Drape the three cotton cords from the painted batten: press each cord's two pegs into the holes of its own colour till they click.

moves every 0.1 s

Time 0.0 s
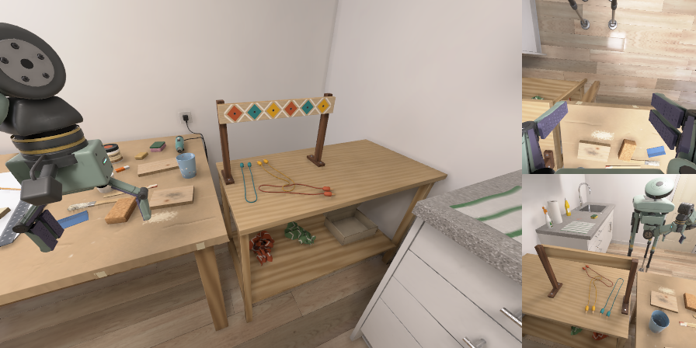C531 R436561308500600500409500459120e416543231

hold
R500498500
R500492500e500492500
R500485500e500484500
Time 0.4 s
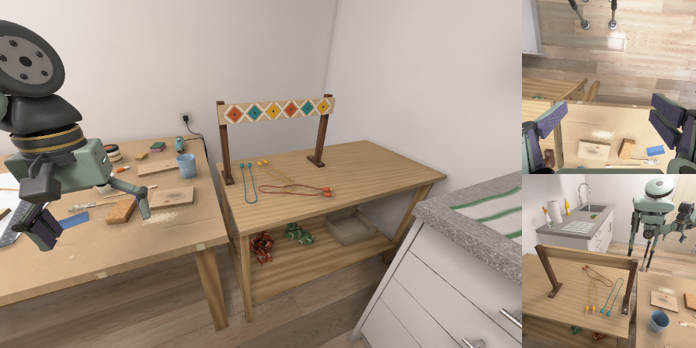C531 R436561308500600500409500459120e416543231

R500478500e500479500
R500474500e501477501
R500475500e501477501
R500479500e500479500
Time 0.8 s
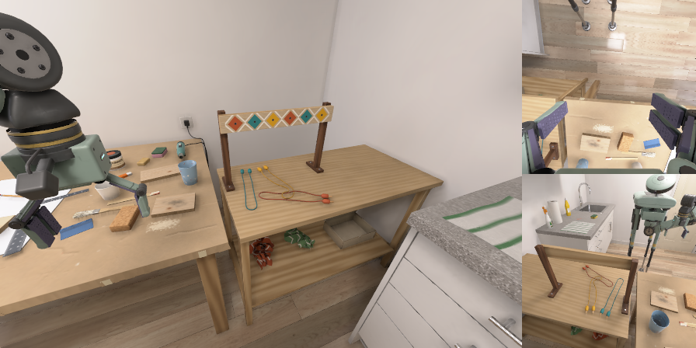C531 R436560308500600500409500459120e416543232

R500479500e500479500
R500479500e500479500
R500480500e500480500
R500480500e500480500
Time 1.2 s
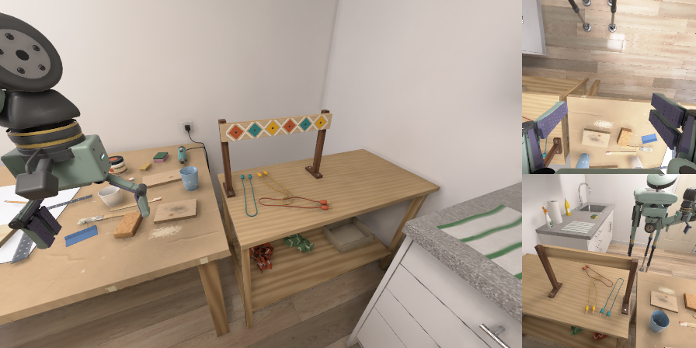C531 R436560308500600500409500459120e416543232

R500480500e500480500
R500480500e500480500
R500482500e499481500
R500487500e498483498
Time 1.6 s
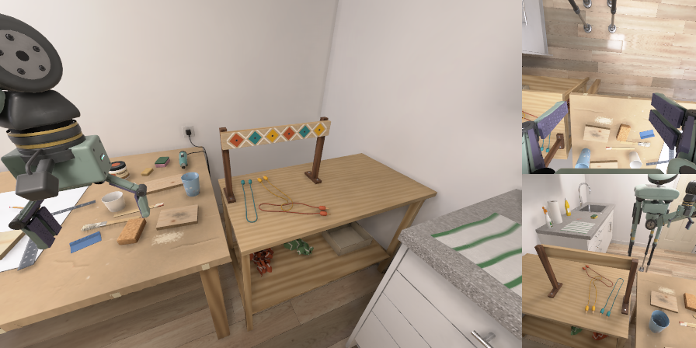C531 R436560308500600500409500459120e416544232

hold
hold
hold
R500498500
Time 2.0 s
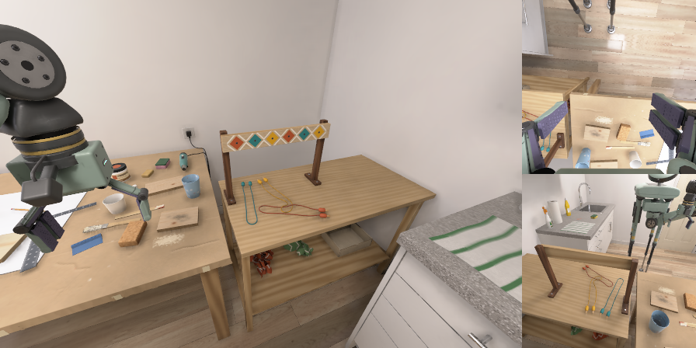C531 R436562308500600500409500459120e415543231

hold
hold
B505497496
B514492489
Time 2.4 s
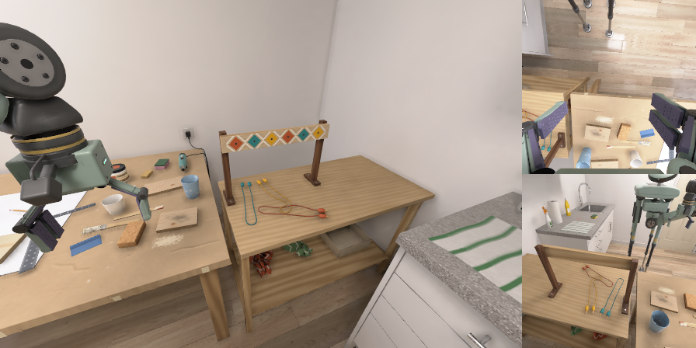C531 R436561308500600500409500459120e415543231

B526486481
B535480474
B544474467
B550470462
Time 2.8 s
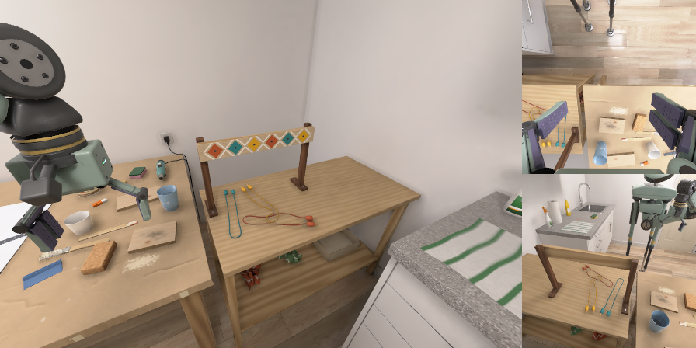C531 R436561308500600500409500459120e415543227

B555467458
B557466456
B559465455
B558466456
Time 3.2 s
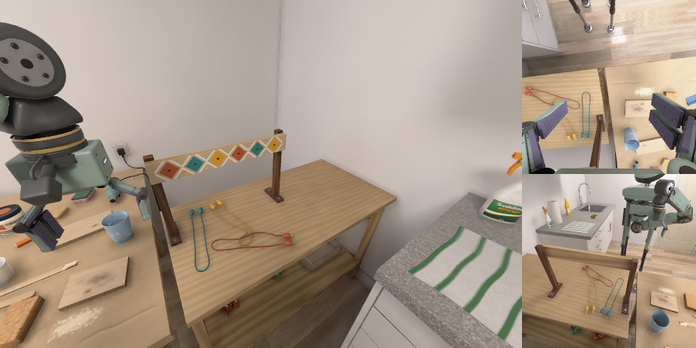C531 R436561308500600500409500459120e415543226

B554467458
B550470461
B544474466
B535480473
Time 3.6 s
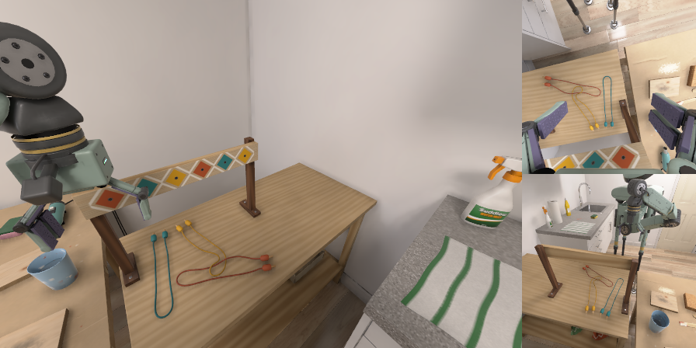C531 R436561308500600500409500459120e415543231

B527485480
B517491487
hold
hold
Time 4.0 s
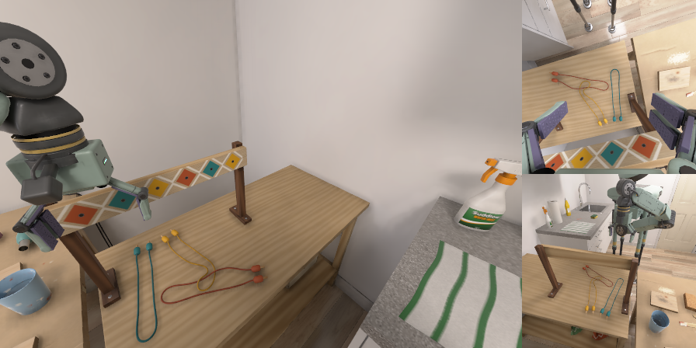C531 R436561308500600500409500459120e416543231

R502499500 B500500500
R513503512501497501500
R527506526502494501500
R539507536503491501500e508481528
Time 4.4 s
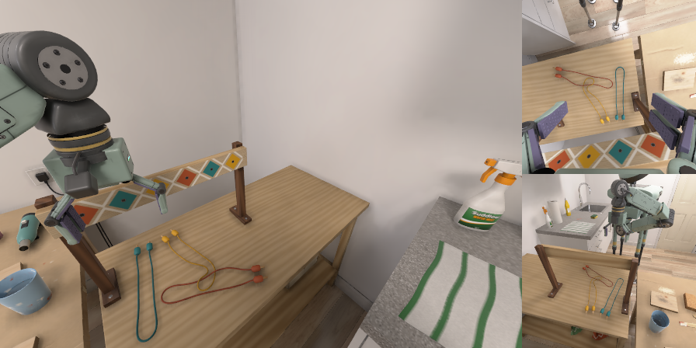C531 R443563315499600502411500454120e416541235

R545508540504489502500e512476533
R545509541504490502500e510484540
R541508537504491502500e506496545
R533506531503492501500e502506545
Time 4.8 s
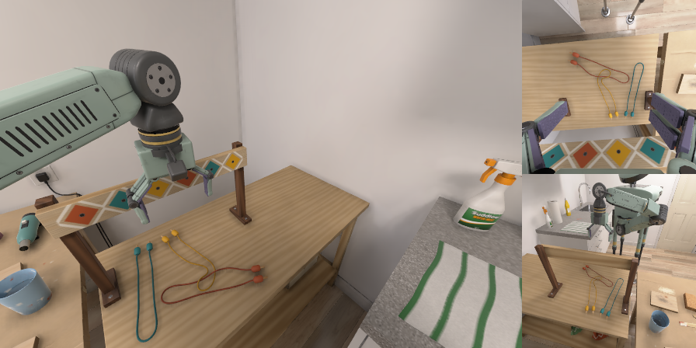C531 R461566331495600506419499441120e420534252

R527504525503493501500e503506537
R518503517e504501523
R510502509502498500500
R505501505
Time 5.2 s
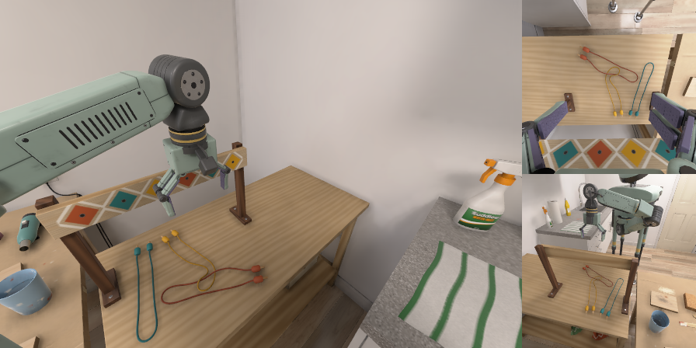C531 R468568337494600508423500437120e422535263

R503501503
R501500502500500500500
hold
hold
hold
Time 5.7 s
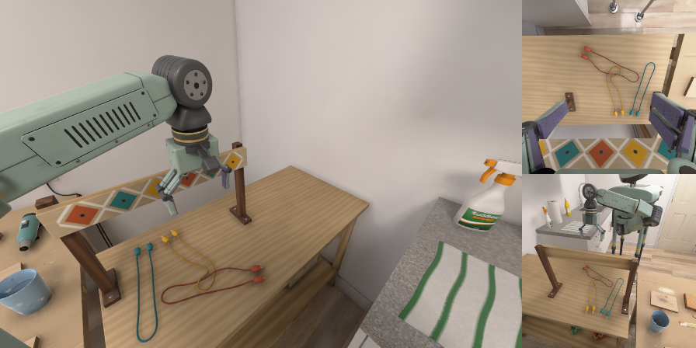C531 R468568338494599508423500437120e422535264

R500512499500489500491e495510504
R499524499499477499479e494513505
R499533500499468498500e495509501
R498536500499464499471e493513503
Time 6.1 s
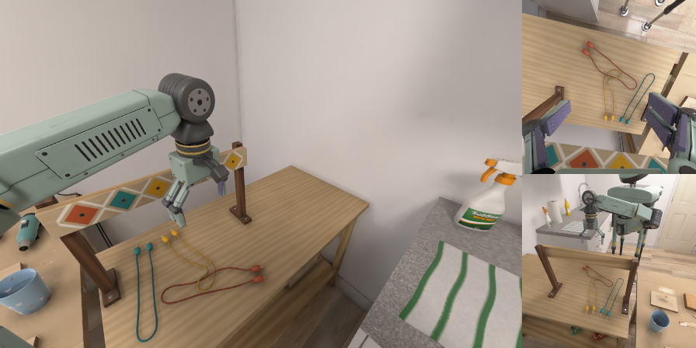C531 R468576338493600505444500417109e421538264

R498537499499464499500e493513503
R499539499500463498474e494513502
R499538499500462498500e494512500
R499537499500463498481e491521504
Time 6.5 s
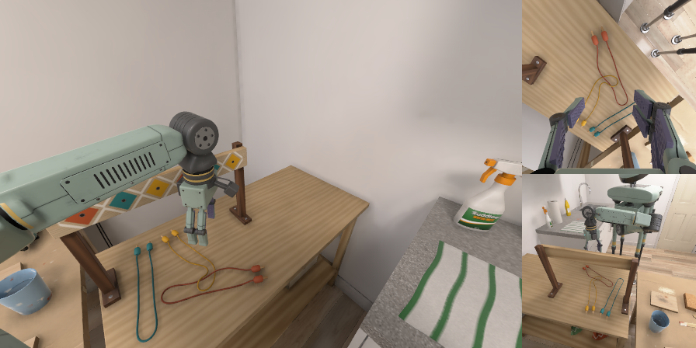C531 R468592338494600500494500400075e418544266

R498538500500463498500e492519503
R499539500501462498480e494513499
R499538499501462499500e496508497
R499537499501463499482e492520500
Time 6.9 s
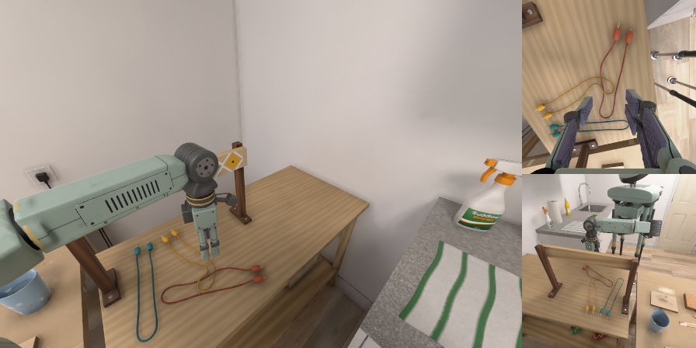C531 R467608337496600498547500412051e415550266

R498537499501464498500e492522500
R498538500502463498480e494516498
R499536500502463499500e497509498
R499533500501466500489
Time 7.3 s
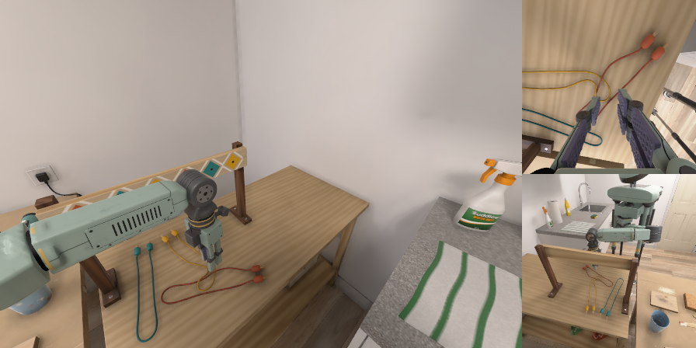C531 R466624337499600499585500448028e413557266

R499528500501472500500
R499523499501477499495
R499514499501485499500
R499509500501491500500
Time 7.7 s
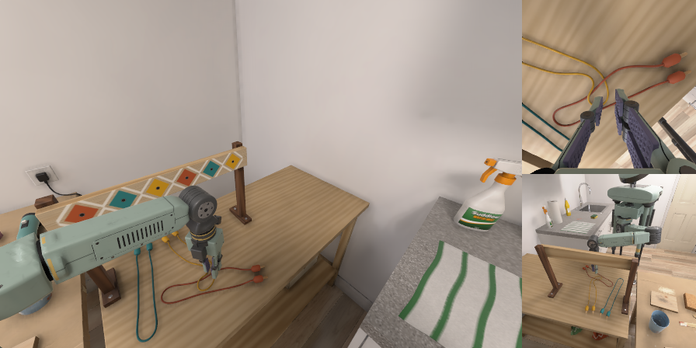C531 R466633337500600499597500477020e412559266

R500504501501496500500
R501502500500498500500
R500501499
hold
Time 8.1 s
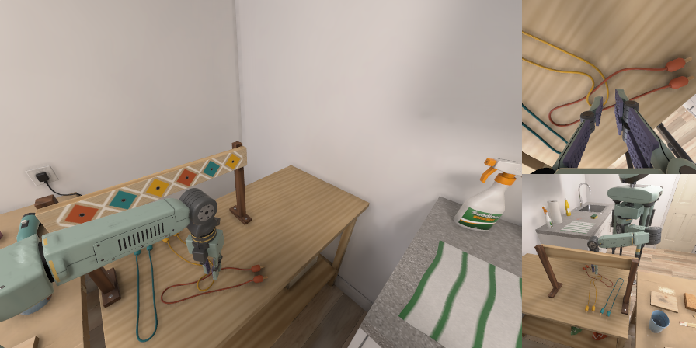C531 R466635337500600500599500483020e412559266

hold
hold
R500510501500499500497
R500520501500497500500
R499524501500497500500
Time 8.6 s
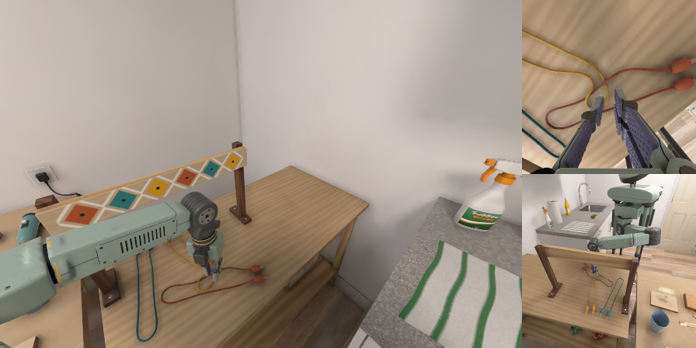C531 R466639337500600500599500485017e412561267

R499521500500497500500
R500515500
R500509500
R500505500501499500500
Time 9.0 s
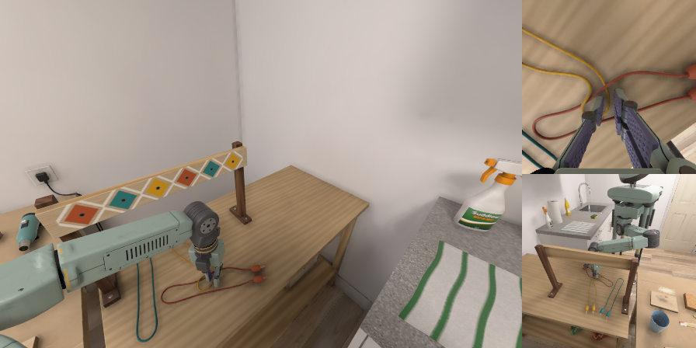C531 R466646337500600500599500488017e411564268

hold
R500501500500500500500
hold
R500500500500500500483
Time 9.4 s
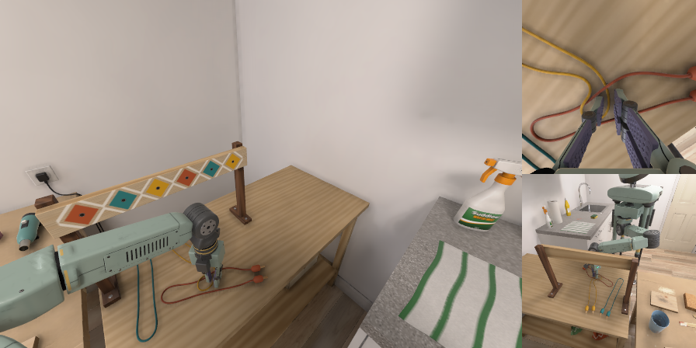C531 R466647337500600500599500488017e411564268

hold
hold
hold
hold
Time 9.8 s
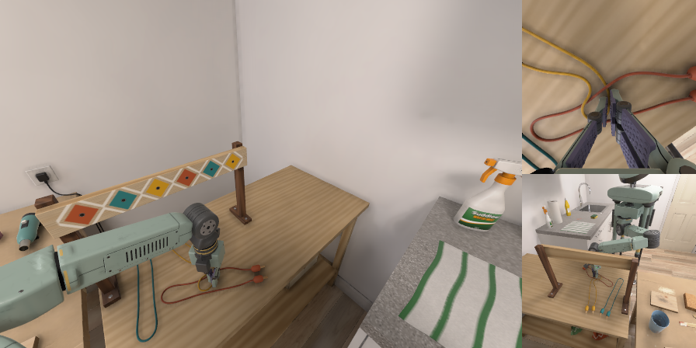C531 R466647337500600500599500488004e411564268

hold
hold
hold
hold
hold
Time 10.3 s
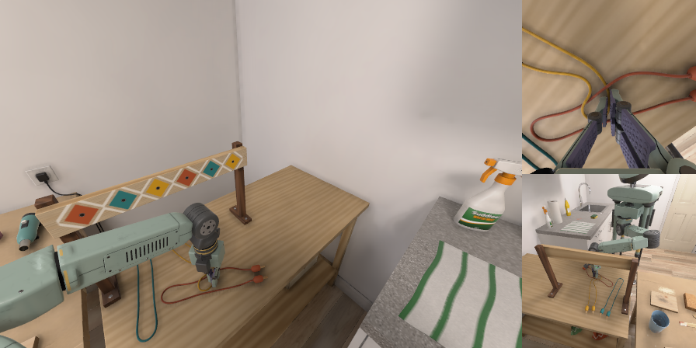C531 R466646337500600500599500488003e411564268

R513496490499508499500
R527493479499516498500
R535490472499521498500
R537490469498522497500
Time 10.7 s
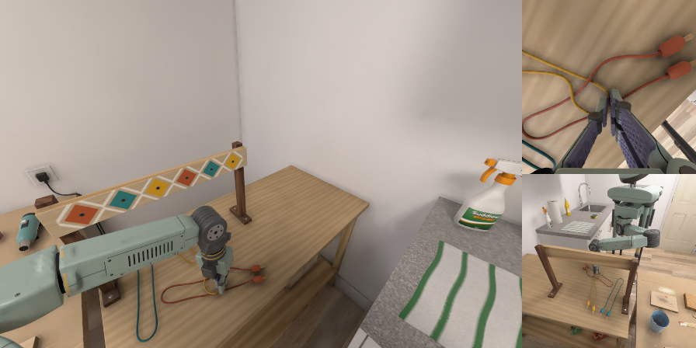C531 R475644330502600499595498470003e411563268

R539490467497523495500
R539491467496522492500
R538492465494521489500
R538492464492521487500e498519505
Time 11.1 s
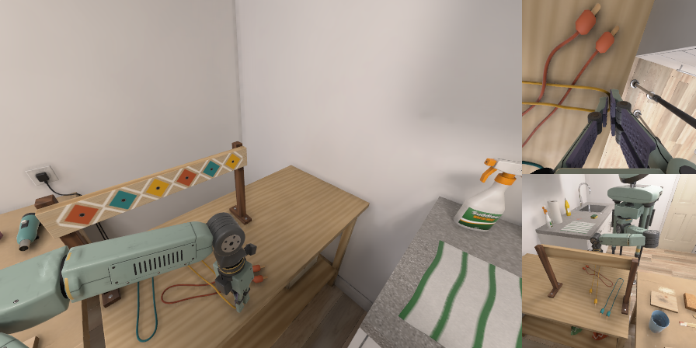C531 R491640316511599492580487441003e412564269

R536492463491521486500e499523507
R531491463490522486500e497527506
R511490469493527486500e494526492
R487489477497531486500e490525474
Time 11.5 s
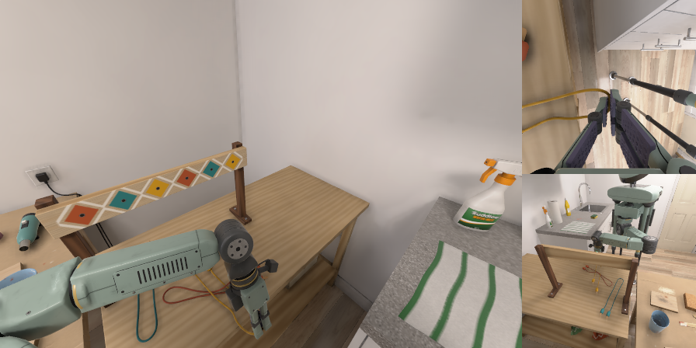C531 R502636301524594475552466421003e410574270

R465493489502531490500e489520463
R454500502507530496500e492514467
R451510512512529503500
R452516518516529508500
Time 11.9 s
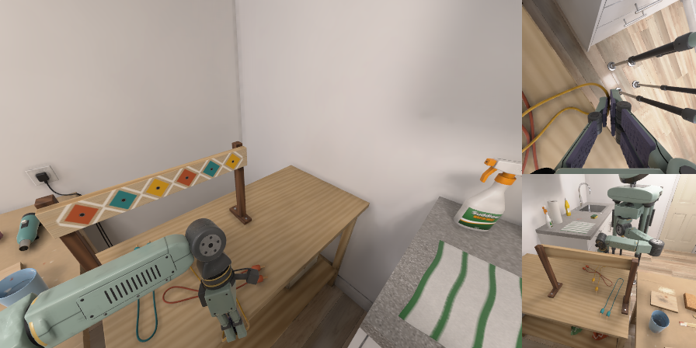C531 R486636300520594474510471405003e407581256

R457519520519526510500
R464519520519522510500
R472516517516516508500
R480512512512512505500
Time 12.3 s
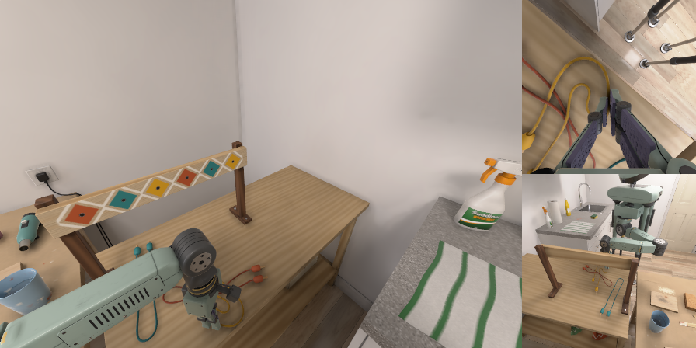C531 R472642307503600492482493402003e406583247

R488506507
R495502503502502501500
hold
hold
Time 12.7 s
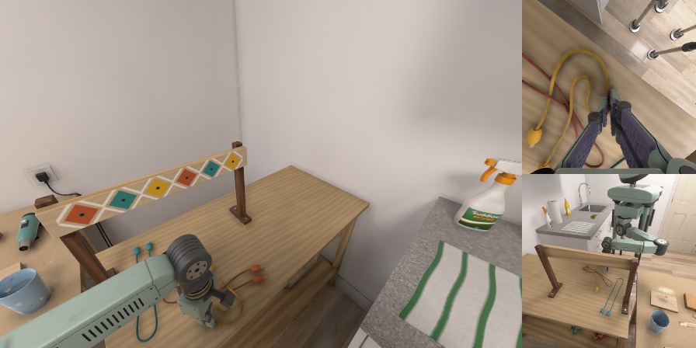C531 R468645310500600500475500403003e406583244

R500500500500500500517
hold
hold
hold
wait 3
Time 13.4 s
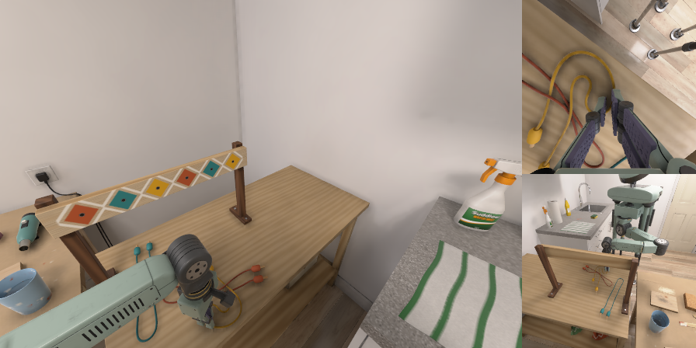C531 R468645310500600500474500403008e406583244

hold
hold
hold
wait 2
R500486500500500500504
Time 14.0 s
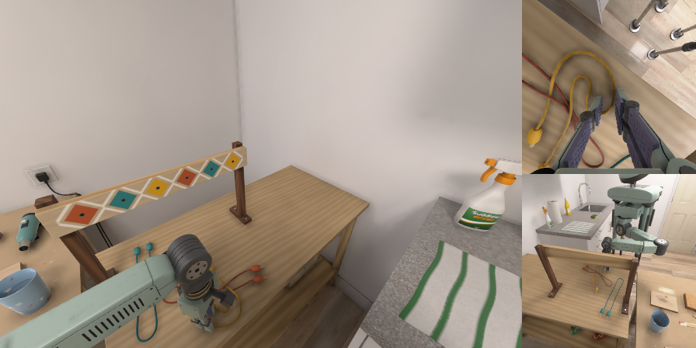C531 R468645310500600500474500403020e406583244

R499472502500500500508
R494464511500504502500
R487468523500509504500
R478478537500514506500
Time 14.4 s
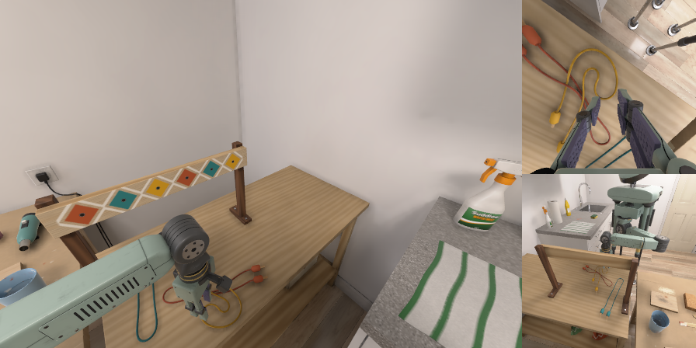C531 R465632314497600500469499405028e406576247

R472489547500518508500
R470498551500519509500
R471504550501519509500
R473507546502518508500
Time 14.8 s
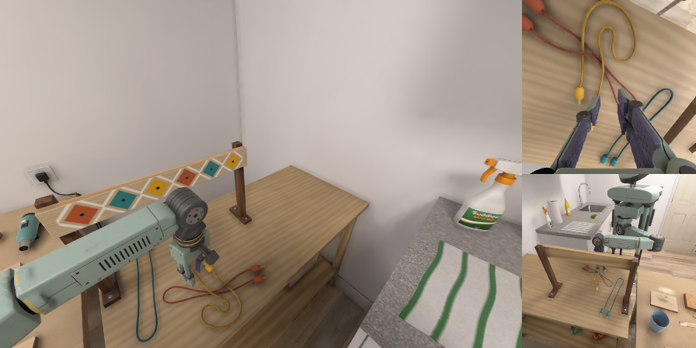C531 R455630331488599501449495414028e408572260

R477509540502516507500
R482509531502512506500e503504515
R485508525502509505500e502505511
R490506517502507503500
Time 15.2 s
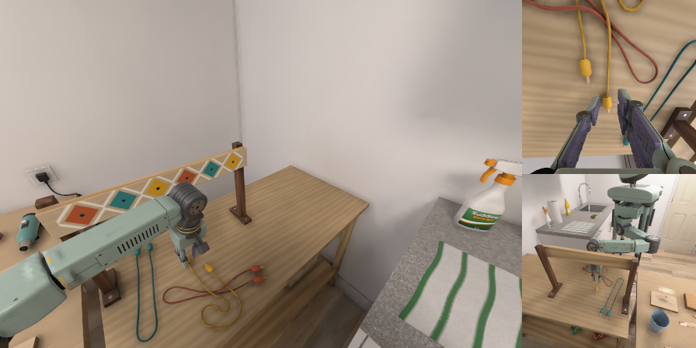C531 R446634348479598507432491428028e410573268

R494503510501504502500
R498502504501502501500
R499501503
hold
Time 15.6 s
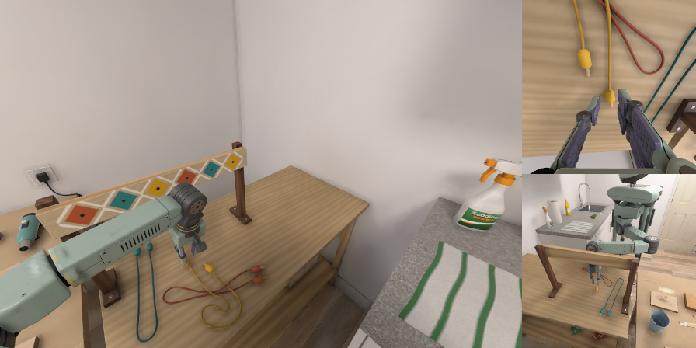C531 R444635351478597509429490430028e410574269

hold
hold
R499509500500492500500
R497518500500486500500
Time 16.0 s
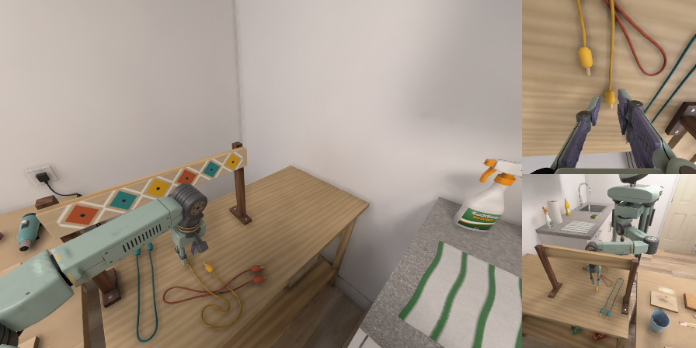C531 R444637351477597507434490425028e410574269

R496523501500488500500
R496521501500493500500
R496516501
R498510500
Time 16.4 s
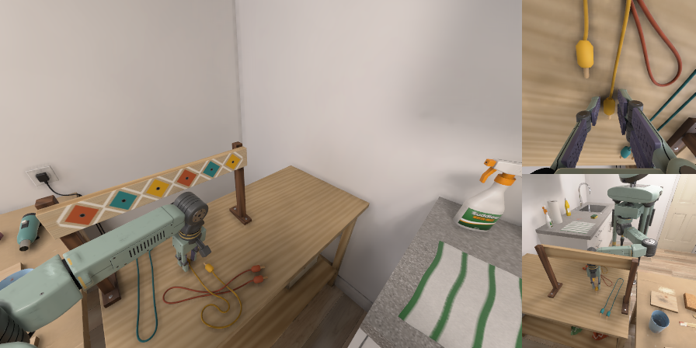C531 R442645351477597505441490420028e410578271

R499505500
hold
hold
R500500500500500500472
hold
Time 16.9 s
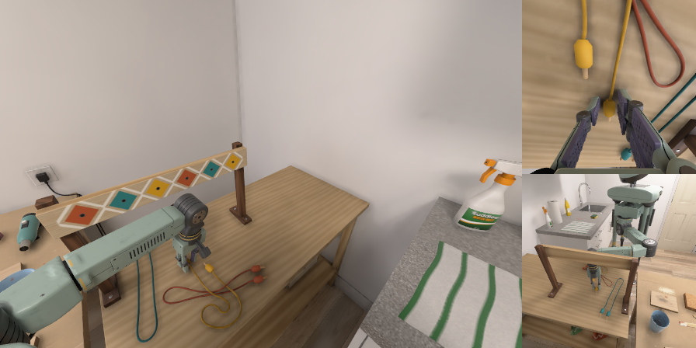C531 R442646351477597505441490420028e410579271

hold
hold
hold
hold
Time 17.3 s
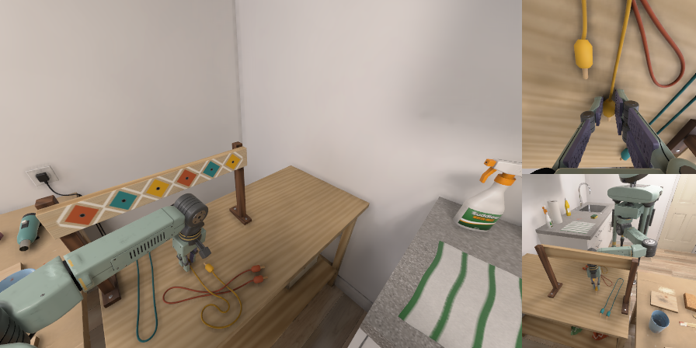C531 R442646351477597505441490420019e410579271

hold
hold
R504487495
R509472489
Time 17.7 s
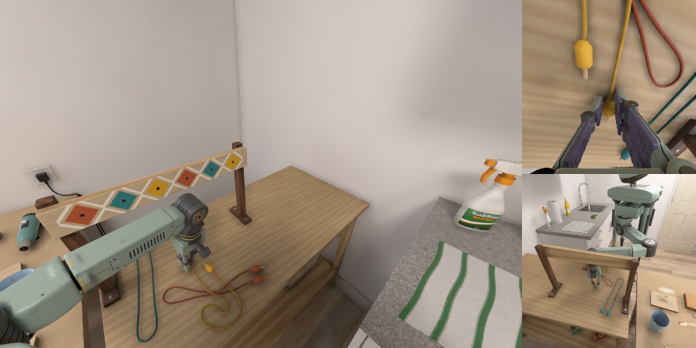C531 R442646351477597505441490420019e410578270

R512460485500501500500e499483492
R513455483500502500500
R513451482501503499500
R512446481501504499500
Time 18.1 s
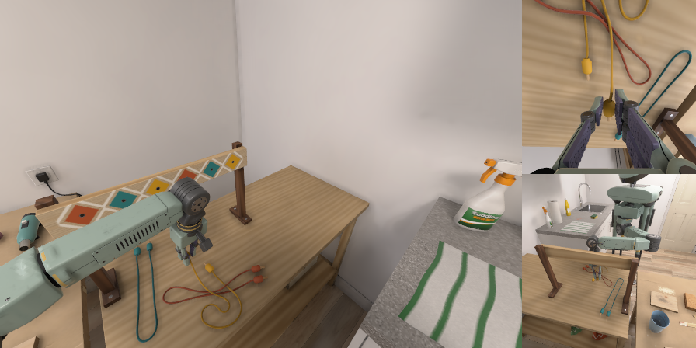C531 R448626344477597507439492421018e410569265

R511444482501506498500e504459479
R510443483501507498500e505460478
R509441485502507498500
R507440487502507497500
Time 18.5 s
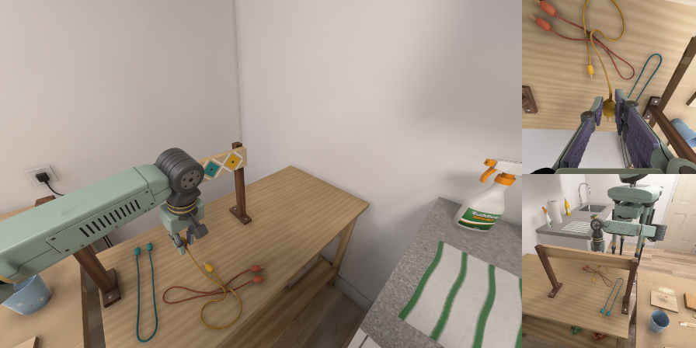C531 R452602337480597512432495427018e411555257

R502439492501507497500
R497442497501507498500
R491449506501505498500
R485462515501504499500
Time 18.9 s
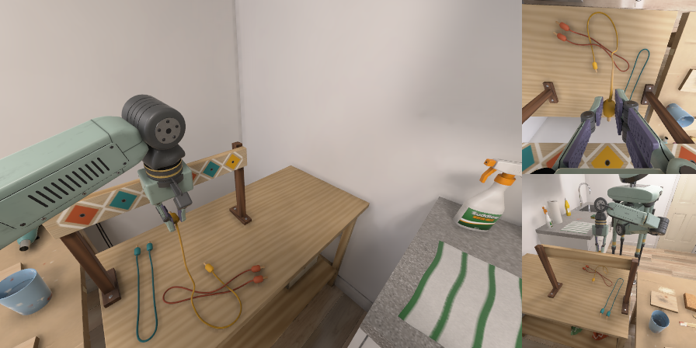C531 R451578335485598516425499434018e413548255

R482476520
R482486521
R487494515
R491497509
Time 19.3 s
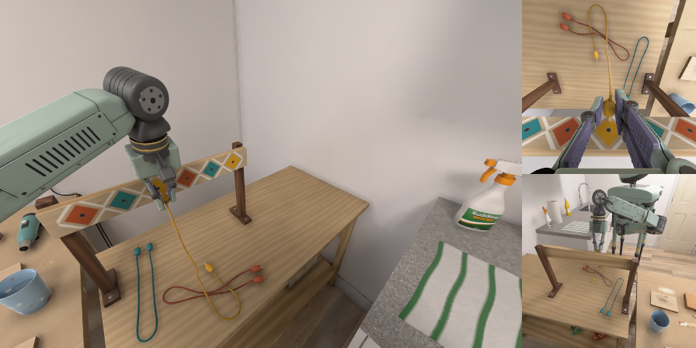C531 R445571342486598516424500435019e415546259

R496498505
R498499503
hold
hold
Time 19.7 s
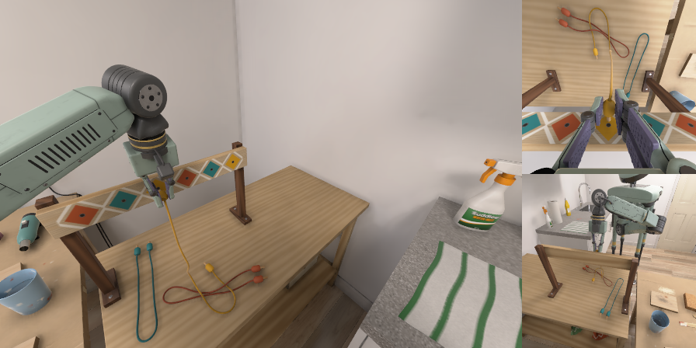C531 R443570344486598516424500435018e415546260

hold
hold
hold
hold
